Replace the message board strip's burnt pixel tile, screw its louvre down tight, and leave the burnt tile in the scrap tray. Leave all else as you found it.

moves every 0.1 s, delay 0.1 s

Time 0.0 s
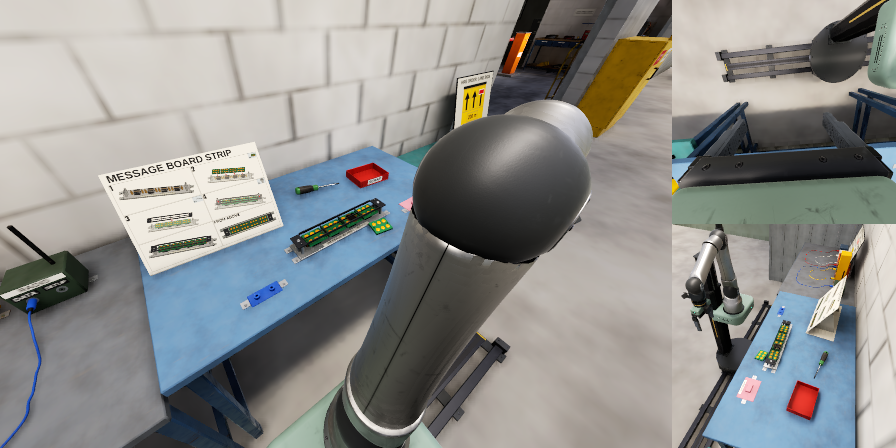C540 R588602350500600500419500441110e525521288

hold
R500498500
R500493500e500493500
R500486500e500485500
R500480500e500480500
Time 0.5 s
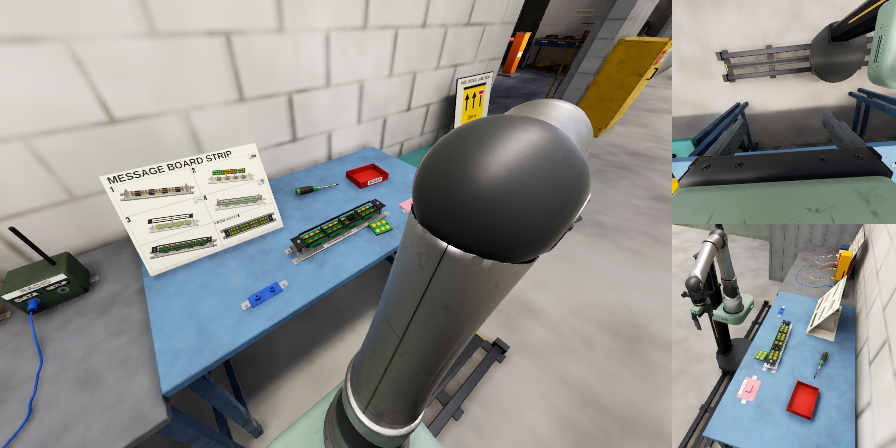C540 R588602350500600500419500441110e525521288

R500476500e499479499
R500476500e499479499
R500478500e500480500
R500479500e500480500
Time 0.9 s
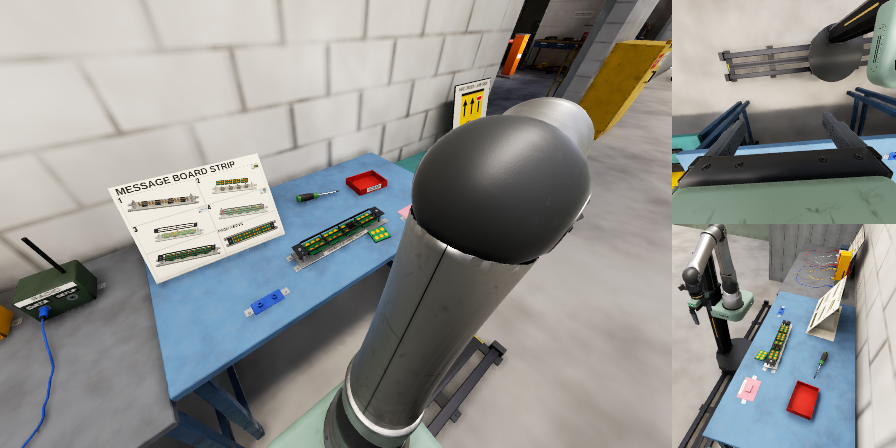C540 R588601350500600500419500441110e525521288

R500480500e500480500
R500481500e500480500
R500481500e500480500
R500481500e500480500
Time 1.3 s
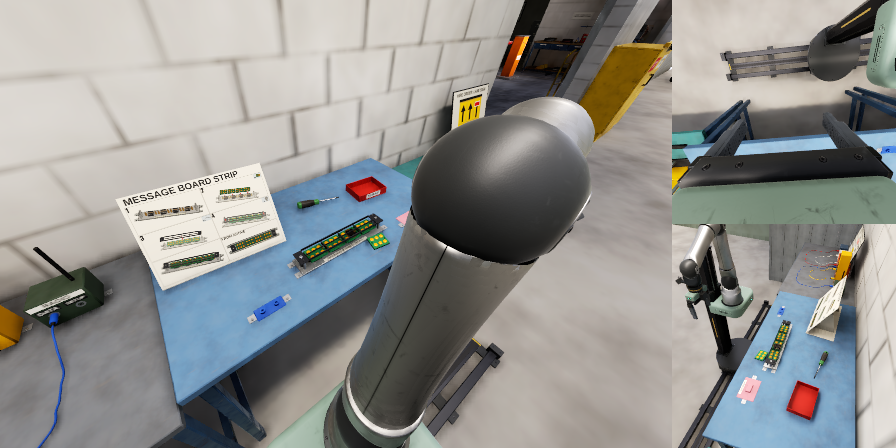C540 R587601350500600500419500441110e525521288

R500481500e500480500
R500481500e500480500
R500483500e501480501
R500490500e501484501
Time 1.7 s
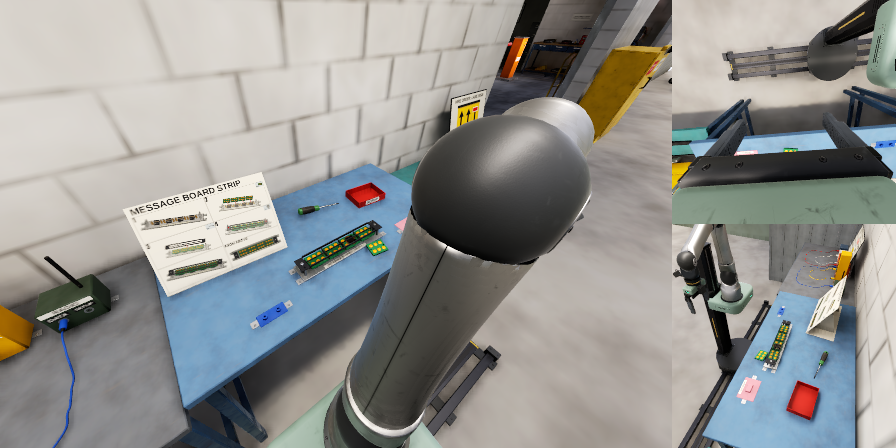C540 R588601350500600500419500441110e525521288

R500497500
hold
hold
hold
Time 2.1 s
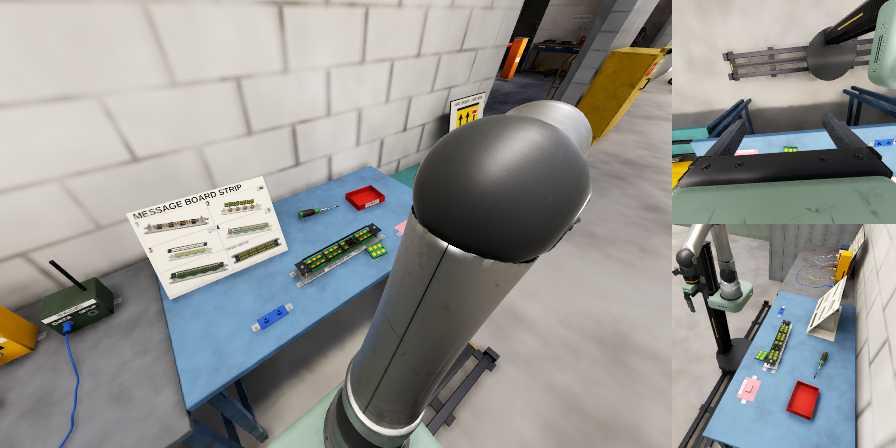C540 R587603350500600500419500441110e525521288

hold
B500499501
B500492504
B500480508
B500467513
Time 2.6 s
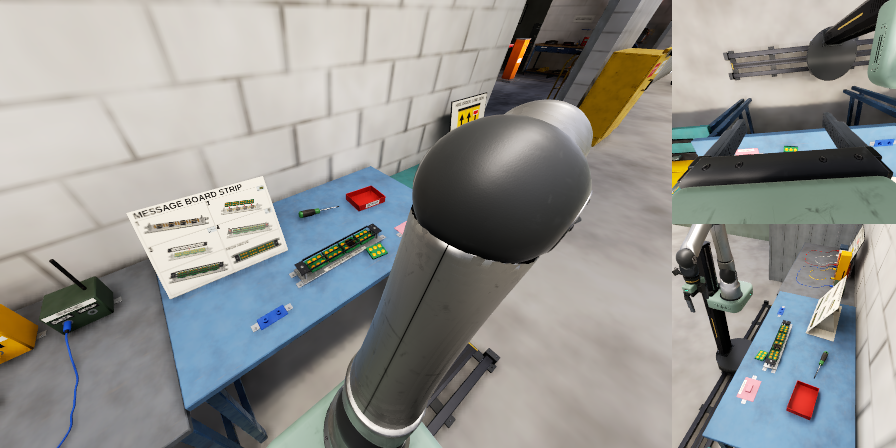C540 R588602350500600500419500442110e526521288

B500457518
B500449522
B498442525
B496438526
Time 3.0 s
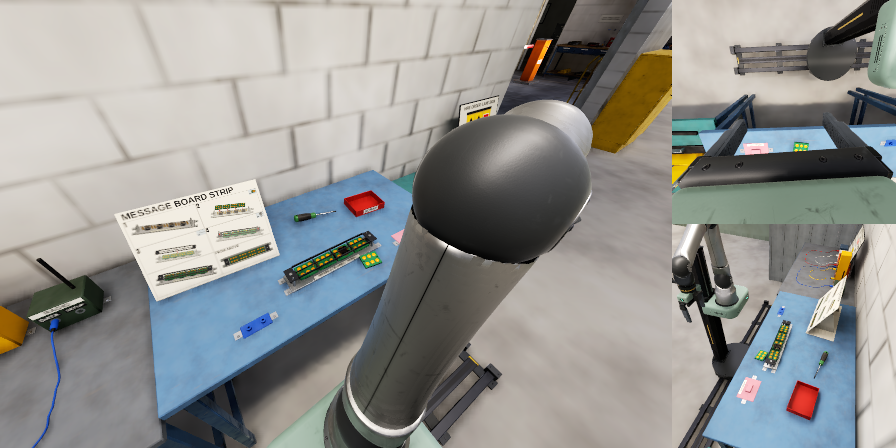C540 R588602350500600500419500441110e526521288

B496438526
B495440526
B494444524
B494450521
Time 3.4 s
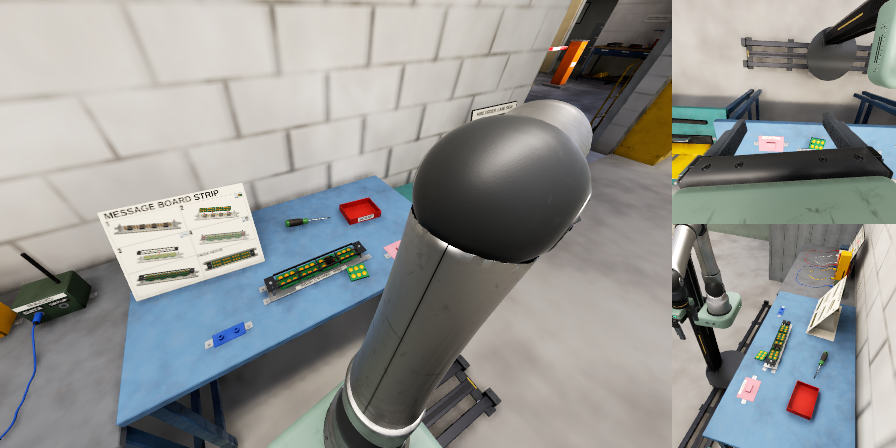C540 R587602350500600500419500441110e525521288

B494459518
B495470514
B497482508
B498493503
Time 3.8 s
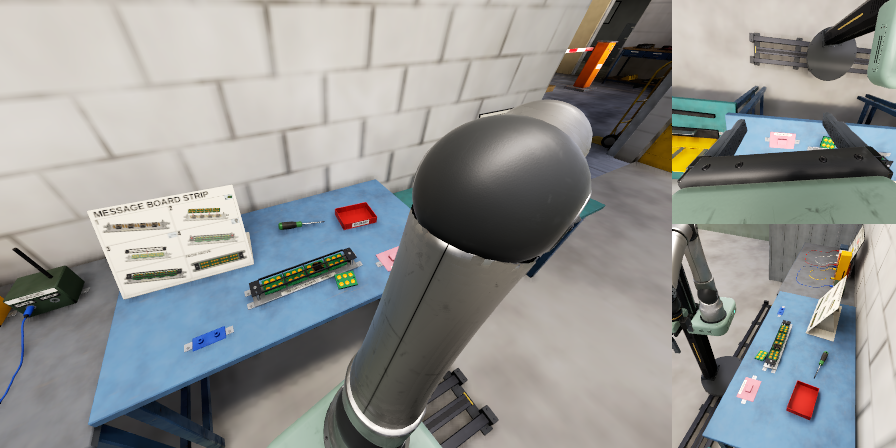C540 R587603350500600500419500441110e525521288

hold
hold
hold
hold
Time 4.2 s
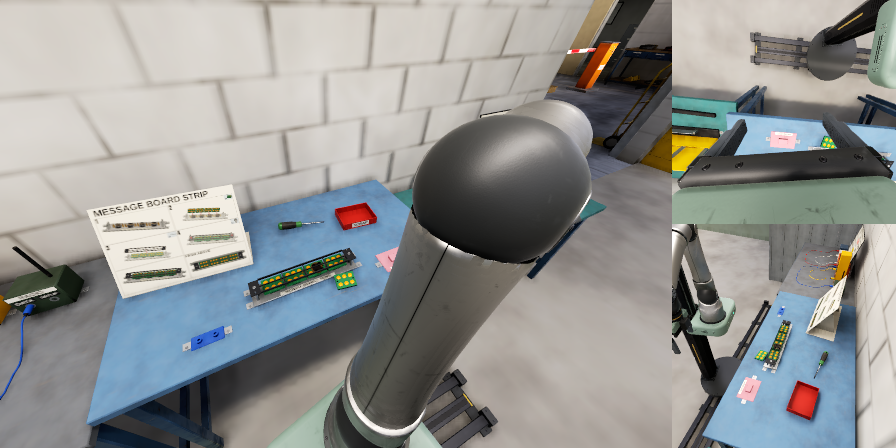C540 R587602350500600500419500441110e525521288

hold
hold
hold
R488504508500497499460
R475509517501494499460
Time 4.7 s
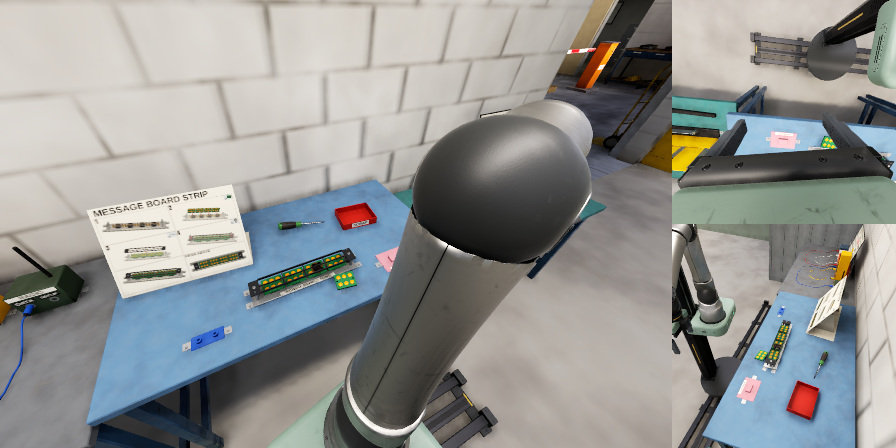C540 R587603350500600500419500441109e525521288

R465513524501492498461
R461515526501491498500
R459515527501490498500
R459515528502489497500
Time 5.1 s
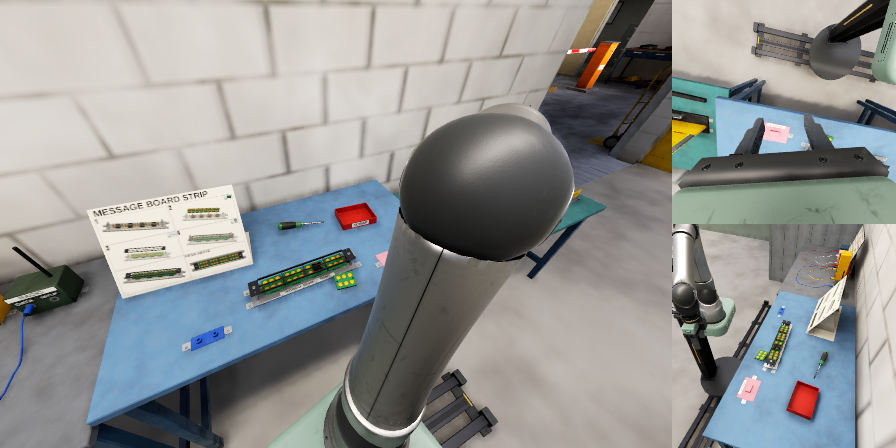C540 R571609361503600502428503431056e522521289

R458515528502490497500
R458515528501490498500
R459515528501490498500
R459515528501490498500
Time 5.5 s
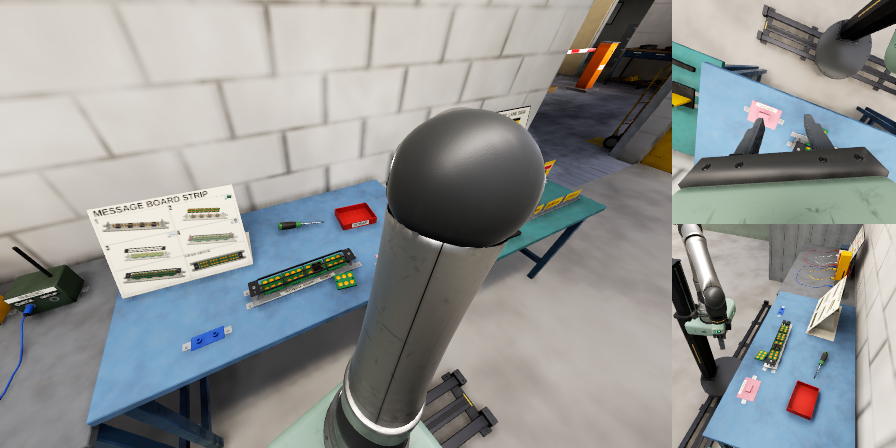C540 R553615374507600504440507420056e521522293

R458515527501490497500
R459515528501490497500
R459515528501490497500
R458515528501490497500
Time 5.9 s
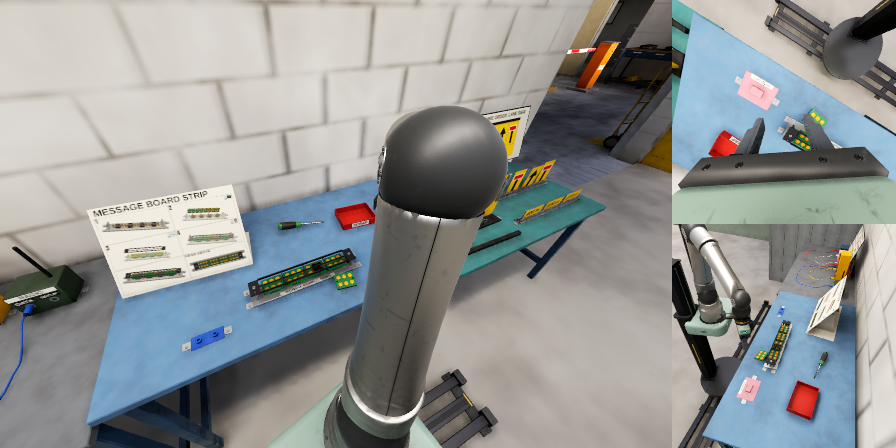C540 R534622386510599506453511412056e520524303

R458515528501490498500
R459515528501490498500e497511529
R460515528500490497500e496513530
R459515528500490497500
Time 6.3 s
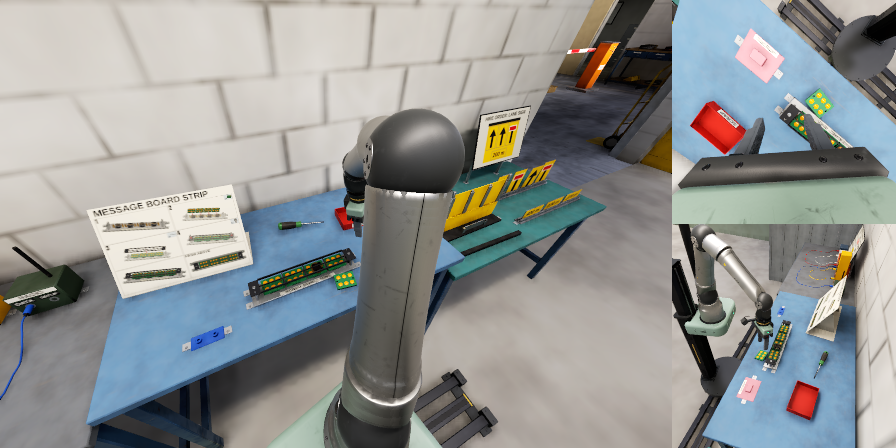C540 R516629399513599509468513406056e518529316

R458515528501490497500
R459515527501490497500
R459515527500490497500
R458515528500490496500
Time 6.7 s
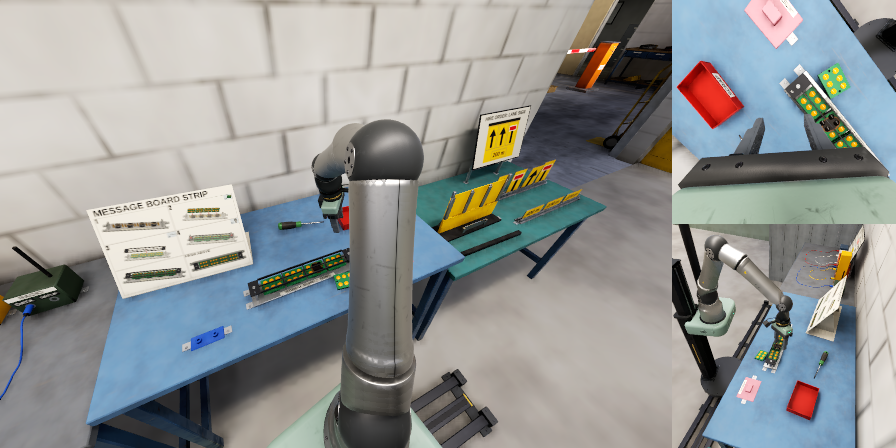C540 R497636411517598511483514402056e511537330

R458515528500490496500
R459515528500490497500
R460516528500490497500
R459516527500490497500
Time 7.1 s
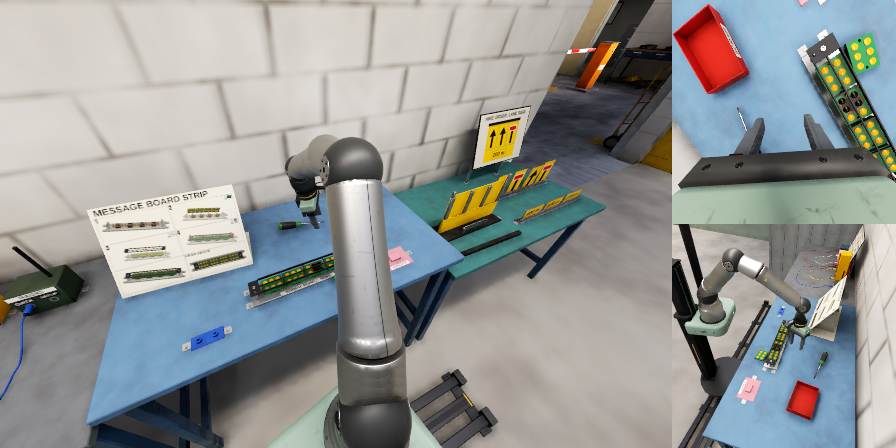C540 R479642424520597513499513401056e501550344

R458515527500490496500
R459515528500491496500
R459515528500491496500
R460515527500490497500
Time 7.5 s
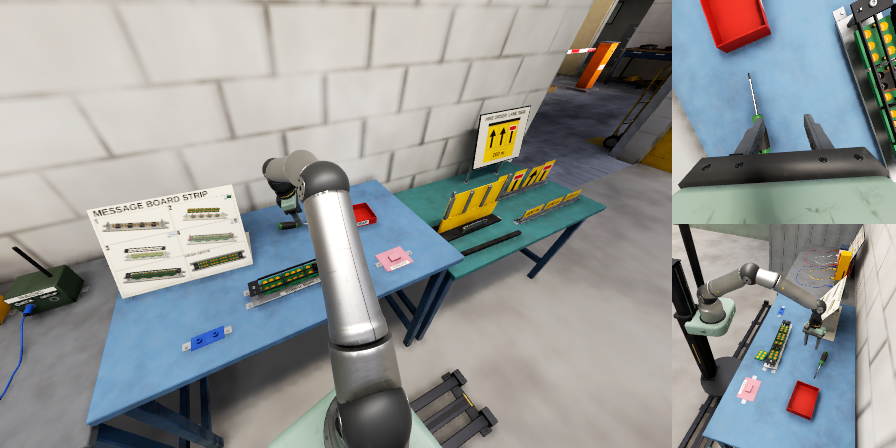C540 R460649436524596515515512402056e488568354

R466513523500491497500
R474510518500494498500
R486504510500497499500
hold
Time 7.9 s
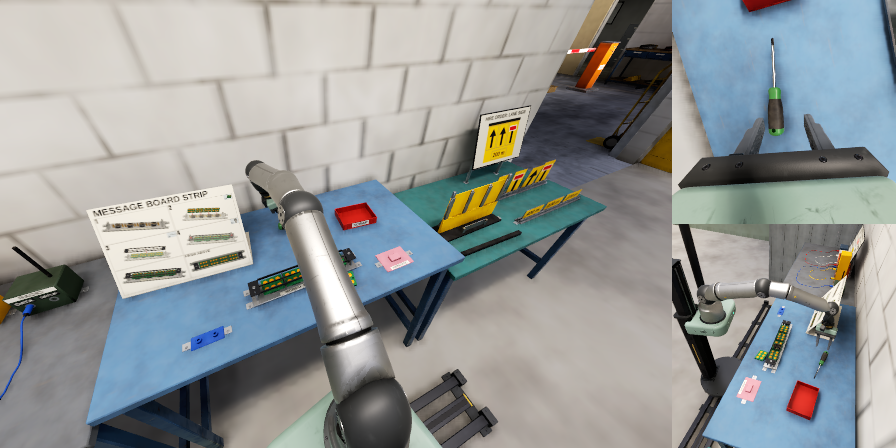C540 R447654445526595517526510404056e477586359

R500499500501500500500
R501500500
hold
hold
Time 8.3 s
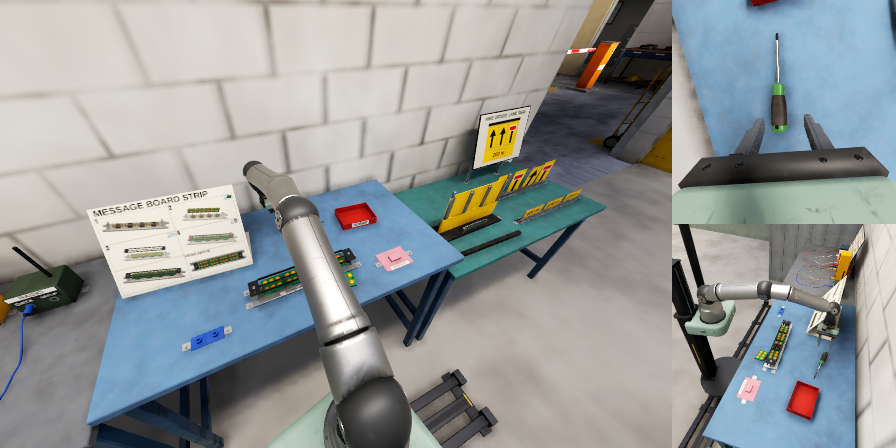C540 R447654446526595517526510404056e477585359

hold
R498510505502501500497
R496520509504502501500
R495528511504503501497
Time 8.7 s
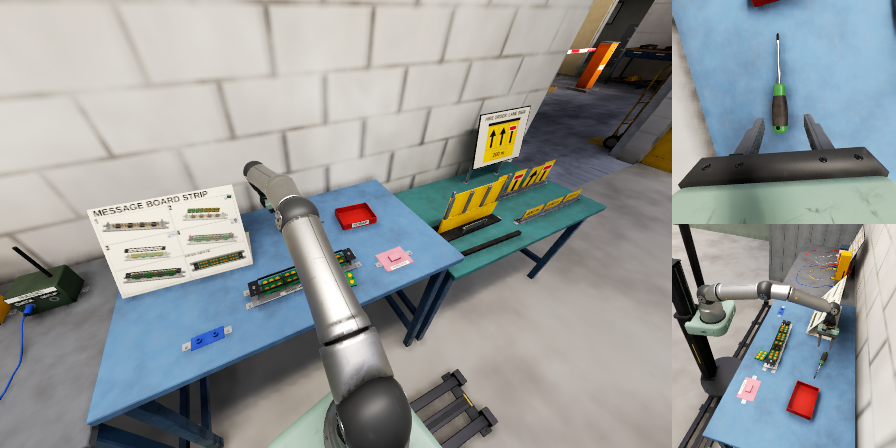C540 R446657447526595519525513404053e476589359

R497529511504503501497
R498529507503502501500
R499524503
R499518500
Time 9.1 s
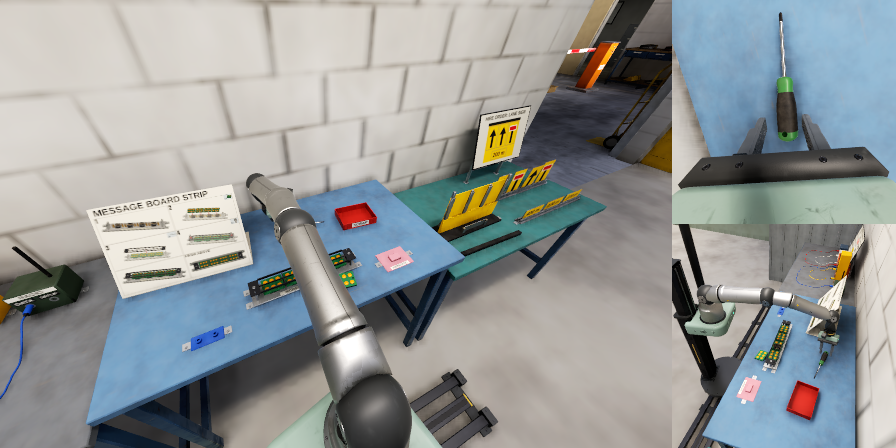C540 R445669451526594523521517404050e474598361

R499513500
R500507500
hold
hold
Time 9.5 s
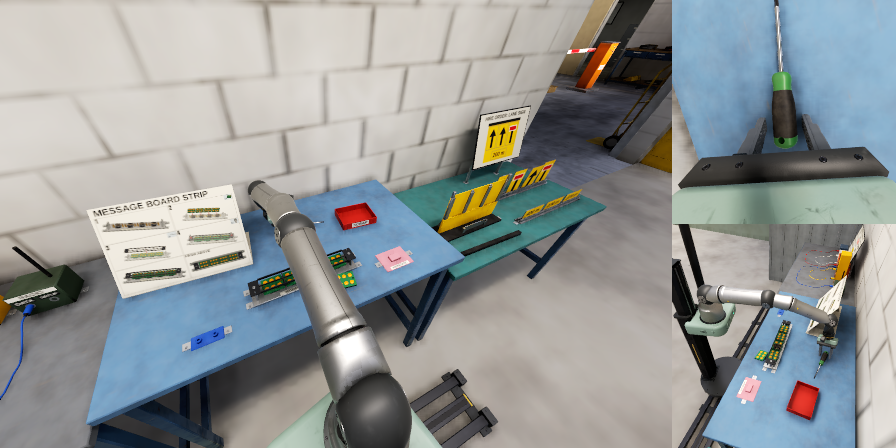C540 R445674451526594523521518404050e474600361

hold
R500502500500500500497
hold
R500502500501500500497
R500501500501500500497
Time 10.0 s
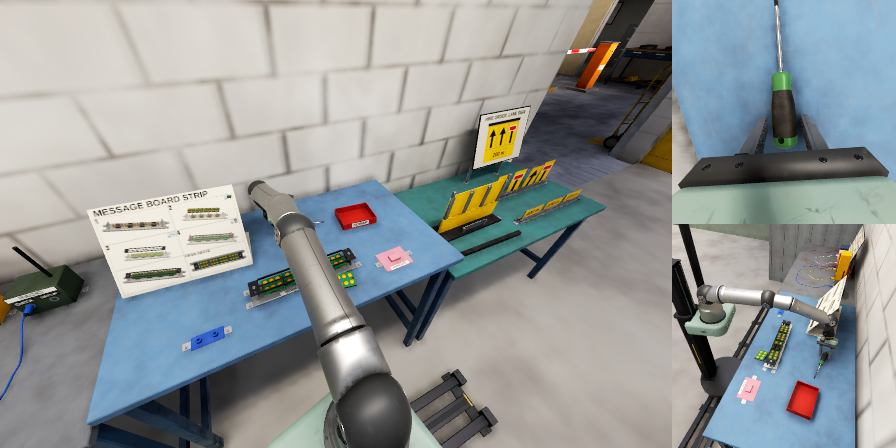C540 R445674451526594523522518404047e474599361

hold
R500501501500500500497
hold
R500501501500500500497
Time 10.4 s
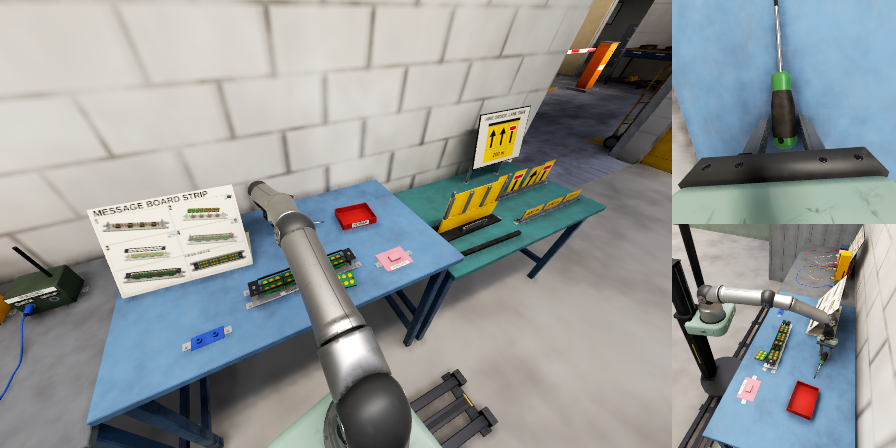C540 R445674451526594523522518404042e474599361

hold
R500501500500500500497
hold
R500500500500500500497
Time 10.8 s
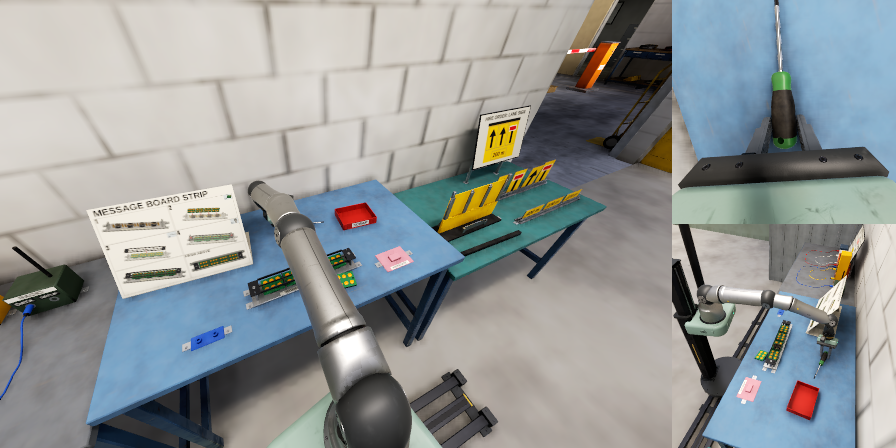C540 R445674451526594523522517404036e474600361

hold
R500500500501500500497
hold
R500500501500500500500
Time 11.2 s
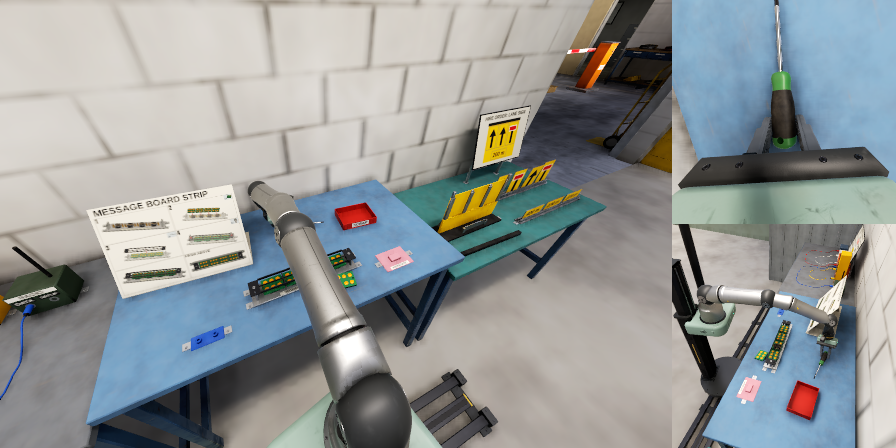C540 R445674451526594524522518404034e474599361

hold
hold
hold
R501486497
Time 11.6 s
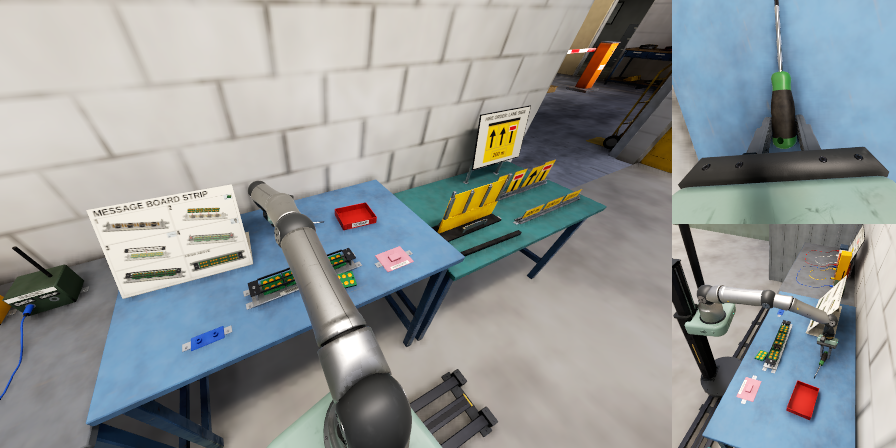C540 R445674451526594523522518404034e474599361

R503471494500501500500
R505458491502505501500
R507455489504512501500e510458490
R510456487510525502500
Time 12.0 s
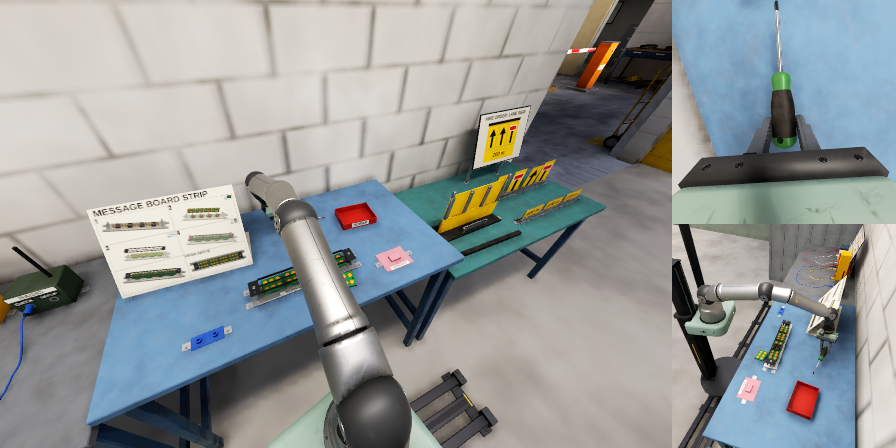C540 R447658447527593524512521403034e477583358

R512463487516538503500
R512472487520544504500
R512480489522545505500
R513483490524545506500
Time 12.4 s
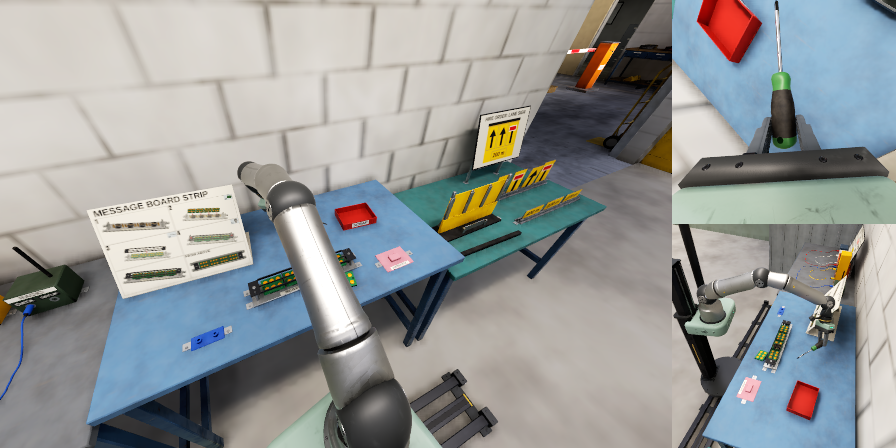C540 R452645442538587530453546425033e475569350

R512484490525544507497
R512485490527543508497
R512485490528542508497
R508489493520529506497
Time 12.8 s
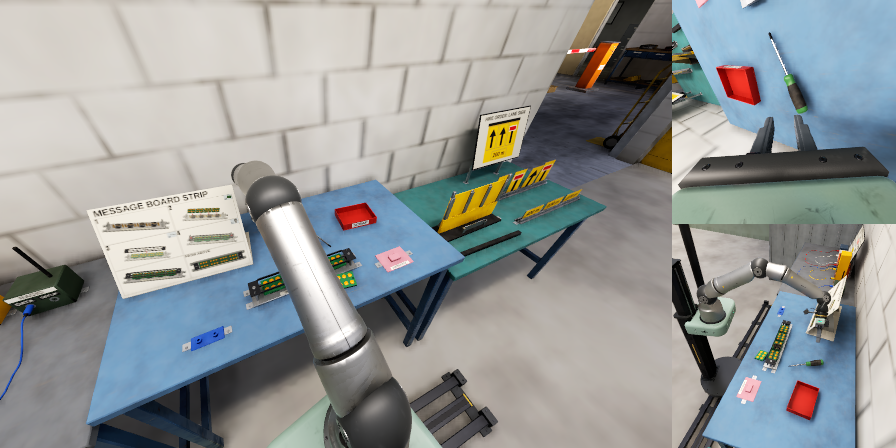C540 R458638437550579535417556492027e469562341

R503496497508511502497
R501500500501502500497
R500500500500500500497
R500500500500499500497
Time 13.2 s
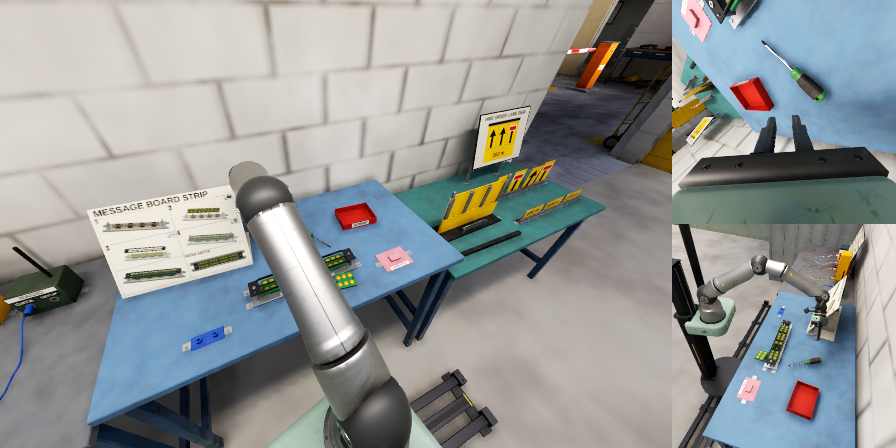C540 R458637436552578536416554505021e468562340

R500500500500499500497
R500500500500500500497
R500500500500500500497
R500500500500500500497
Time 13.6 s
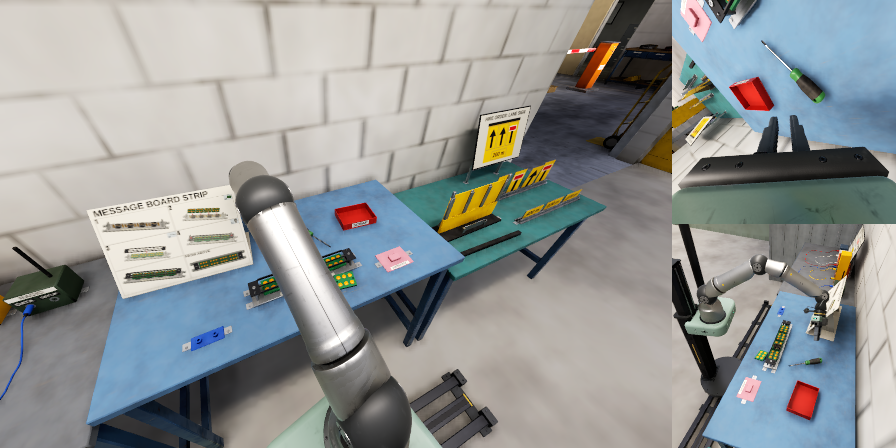C540 R458637436552577536416554504015e468561340

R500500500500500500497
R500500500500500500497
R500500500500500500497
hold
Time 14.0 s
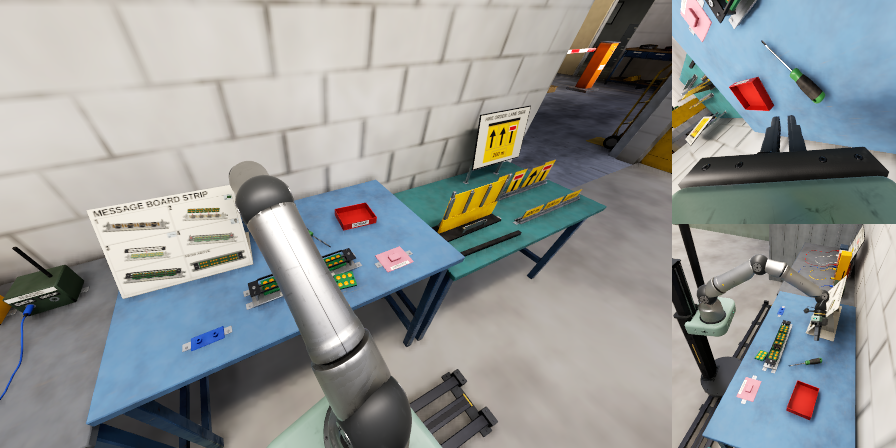C540 R458637436552577536416554504008e468561340

R500500500500500500497
hold
R501505502495496501540
R502513505487489502540
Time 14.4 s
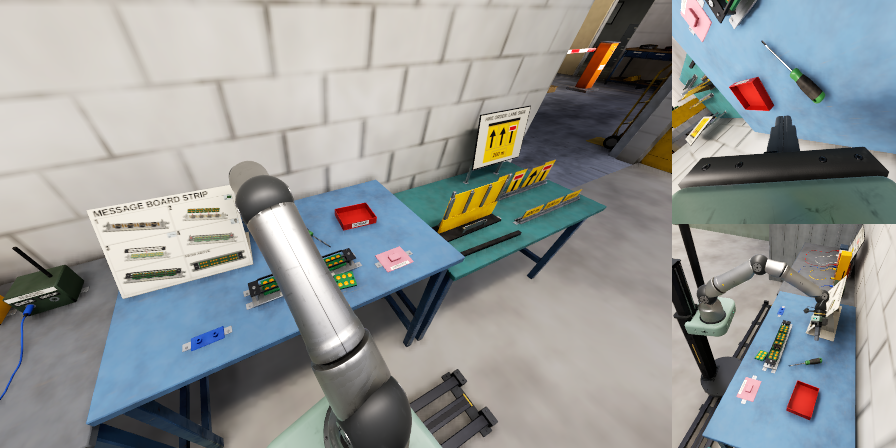C540 R459638437551579535416554501005e469562341

R503522509479482504540
R504529512473475506521
R505532513472470508500
R505532513473469510500
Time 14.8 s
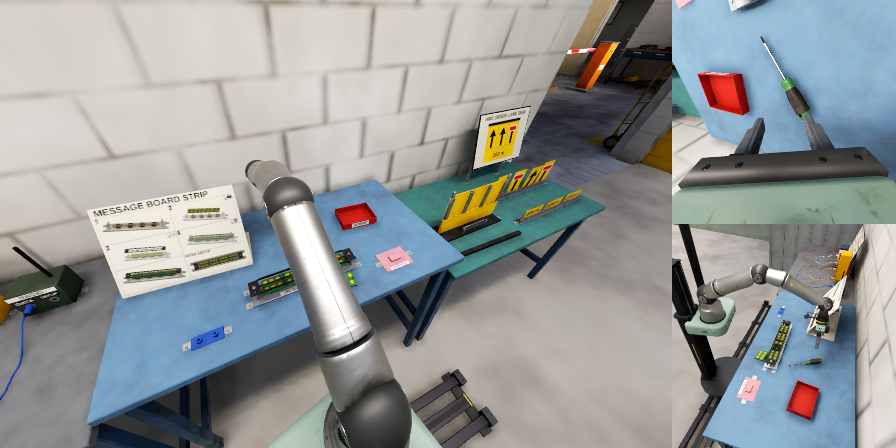C540 R460649441534592518421538453056e479571353

R503528511477472511500
R503522509483478510500
R502513505490485507500
hold
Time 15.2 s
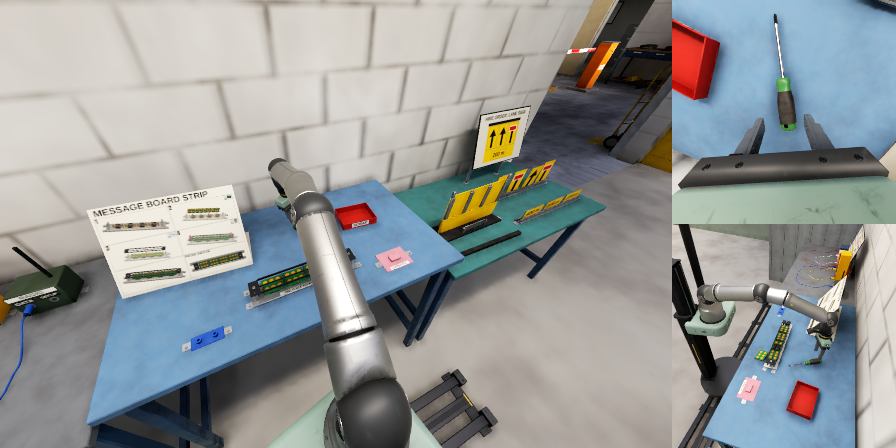C540 R462659445517599500439511421056e486587362

hold
hold
hold
R499513502500500500494
